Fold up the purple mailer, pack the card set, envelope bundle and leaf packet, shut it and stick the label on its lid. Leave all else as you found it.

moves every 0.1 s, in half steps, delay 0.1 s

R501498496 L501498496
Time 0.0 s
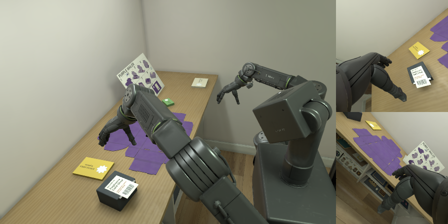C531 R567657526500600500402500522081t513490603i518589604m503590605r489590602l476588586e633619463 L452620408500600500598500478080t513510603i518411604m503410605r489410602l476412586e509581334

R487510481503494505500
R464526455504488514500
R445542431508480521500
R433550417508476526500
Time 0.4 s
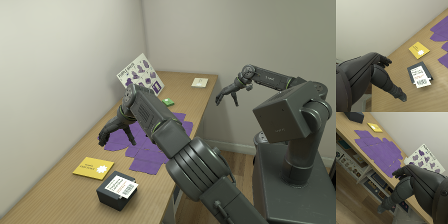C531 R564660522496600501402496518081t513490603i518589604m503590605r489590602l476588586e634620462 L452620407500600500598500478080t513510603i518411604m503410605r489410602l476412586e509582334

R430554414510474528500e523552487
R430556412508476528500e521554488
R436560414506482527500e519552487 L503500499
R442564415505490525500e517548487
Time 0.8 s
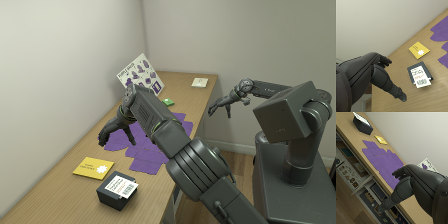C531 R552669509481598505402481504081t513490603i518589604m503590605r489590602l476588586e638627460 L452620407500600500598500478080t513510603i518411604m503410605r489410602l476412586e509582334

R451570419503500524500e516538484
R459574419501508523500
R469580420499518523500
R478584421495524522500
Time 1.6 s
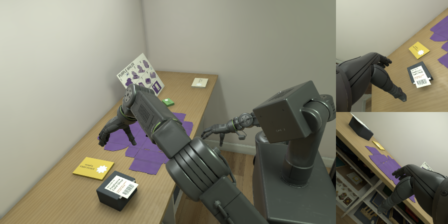C531 R541691488462592509409461516081t513490603i518589604m503590605r489590602l476588586e642630456 L452620407500600500598500478080t513510603i518411604m503410605r489410602l476412586e509581334

hold
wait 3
R503496497
hold
hold
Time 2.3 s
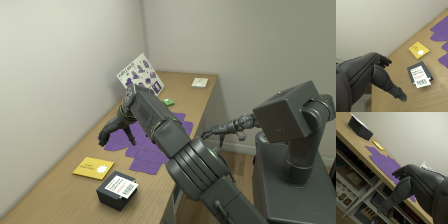C531 R541691488462592508409461516081t513490603i518589604m503590605r489590602l476588586e642630456 L452620408500600500598500478080t513510603i518411604m503410605r489410602l476412586e509581334

hold
hold
R501494498 L501496496
R501486498e500492500 L501488496e499492502
R501476496e500480500 L501474496e499478502
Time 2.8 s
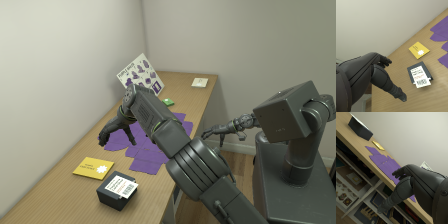C531 R541690487462592508409461516081t513490603i518589604m503590605r489590602l476588586e642630456 L452620407500600500598500478080t513510603i518411604m503410605r489410602l476412586e509581334

R501462496e500466500 L503460497e501464503
R501450496e500454500 L503448497e501454503
R501436498e501444498 L503438499e501448504
R501430498e501438498 L501432498e501444504
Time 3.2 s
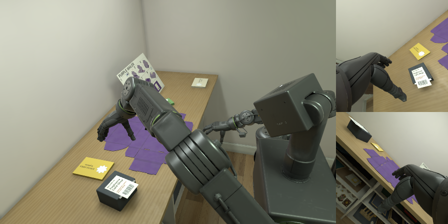C531 R541684487462592508409461516081t513490603i518589604m503590605r489590602l476588586e642625455 L452614407500600500598500479080t513510603i518411604m503410605r489410602l476412586e509577334

R501430498e501438498 L501432498e501442504
R501436498e500440500 L501436496e501442503
R501440498e500444500 L503438497e501444503
R501444498e500448500 L503444497e499446502
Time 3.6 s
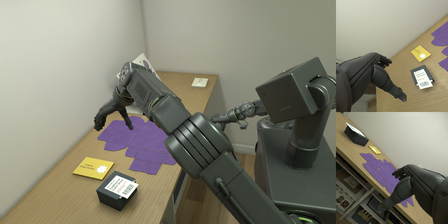C531 R541674487462592508409461516081t513490603i518589604m503590605r489590602l476588586e642615455 L452603407500600500598500478080t513510603i518411604m503410605r489410602l476412586e509568334

R501446498e500450500 L503446497e499446502
R501444496e500448500 L501446496e499446502
R501446496e500448500 L501446496e499446502
R503442497e500446500 L501442496e499446502
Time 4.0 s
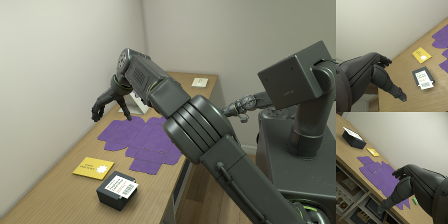C531 R541665487462592508409461516081t513490603i518589604m503590605r489590602l476588586e642606455 L452595407500600500598500478080t513510603i518411604m503410605r489410602l476412586e509559334

R503442499e500446500 L503442497e499446502
R503444499e500448500 L503444499e499446502
R501442498e499446502 L503442499e501444503
R501442498e499444502 L501442498e501444503
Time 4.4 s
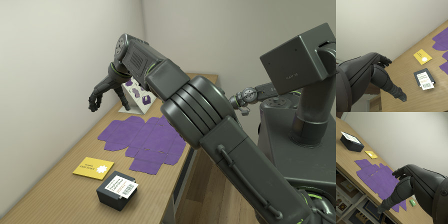C531 R541656487462592508409461516081t513490603i518589604m503590605r489590602l476588586e642597455 L452586407500600500598500479080t513510603i518411604m503410605r489410602l476412586e509550334

R501442498e499444502 L501444496e501444503
R501442496e500446500 L501444496e499446502
R501444496e500448500 L503444497e499446502
R501444496e500448500 L503444497e499444502
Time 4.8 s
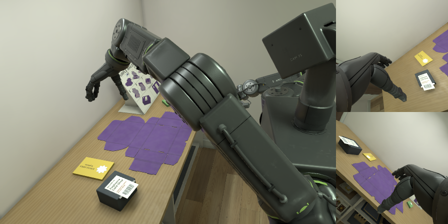C531 R541647487462592508409461516081t513490603i518589604m503590605r489590602l476588586e642588455 L452577408500600500598500478080t513510603i518411604m503410605r489410602l476412586e509541334

R501450498e499450502 L503450497e500444500
R501460498e499458504 L501460496e498448499
R501472498e499472504 L501472496e498464499
Re499486502
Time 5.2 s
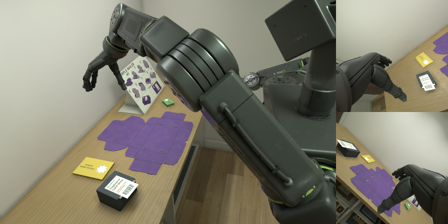C531 R541640487462592508409461516081t513490603i518589604m503590605r489590602l476588586e642580455 L452569408500600500598500478080t513510603i518411604m503410605r489410602l476412586e509532334

hold
hold
hold
hold
R503498497 B500499500
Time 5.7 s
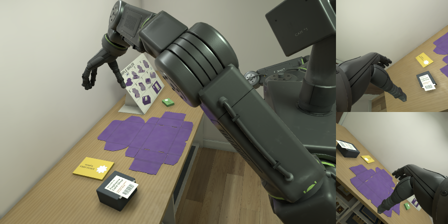C531 R541639487462592508409461516081t513490603i518589604m503590605r489590602l476588586e642578456 L452568408500600500598500478080t513510603i518411604m503410605r489410602l476412586e509530334

B500495499
B500488499
B501481498
B501474497
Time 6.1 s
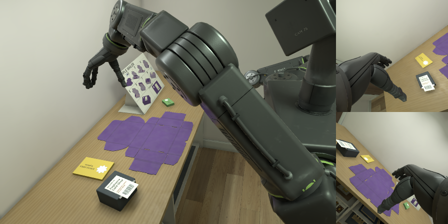C531 R542638490462592509409461516081t513490603i518589604m503590605r489590602l476588586e643579457 L452568410500600500598500478080t513510603i518411604m503410605r489410602l476412586e510530336

B501467495
B501461495
B501456495
B501451494
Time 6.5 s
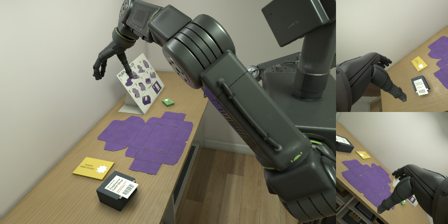C531 R546639505462592509410461517081t513490603i518589604m503590605r489590602l476588586e646579469 L456568426500600500597500477080t513510603i518411604m503410605r489410602l476412586e512530350

B501447493
B502443493
B502440493
B501438493
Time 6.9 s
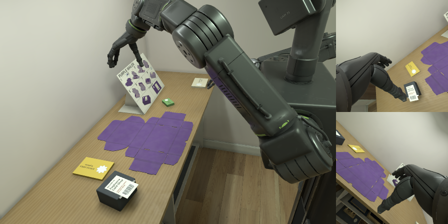C531 R553639527462592510410461519081t513490603i518589604m503590605r489590602l476588586e652579489 L462568450500600500597500475080t513510603i518411604m503410605r489410602l476412586e516530372

B501437492
B501436492
B502436492
B502437492
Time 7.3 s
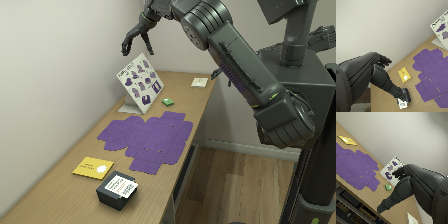C531 R562639553462592511410461521081t513490603i518589604m503590605r489590602l476588586e660579512 L469568478500600500596500473080t513510603i518411604m503410605r489410602l476412586e521530398

B502438492
B501440493
B501444493
B501448494
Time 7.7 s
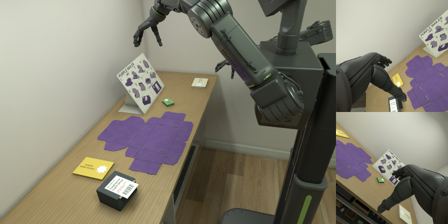C531 R571639578463592511411461523081t513490603i518589604m503590605r489590602l476588586e669578536 L476568505500600499596500471080t513510603i518411604m503410605r489410602l476412586e527530424

B501453494
B501457495
B501463495
B501469496
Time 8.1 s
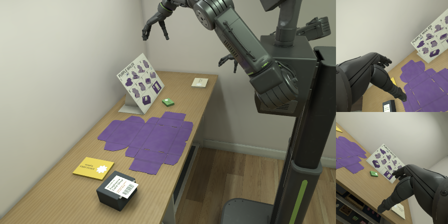C531 R579639597463592512411461524081t513490603i518589604m503590605r489590602l476588586e676578553 L483568525500600500595500469080t513510603i518411604m503410605r489410602l476412586e532530444

B501476497
B501483498
B500490499
hold
